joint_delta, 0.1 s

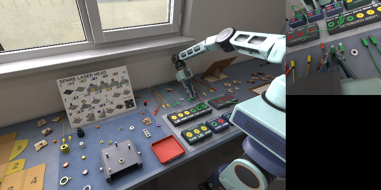R joints 18 90 42 48 -40 99 -164, 476 -19 20, -71 1 -71, 1 100 0, 13. Torso joints 450. Base. Camera -118 592 587, 76 -32 -57, -41 -91 -4

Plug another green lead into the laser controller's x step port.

R503497499506500498500487 B500500500
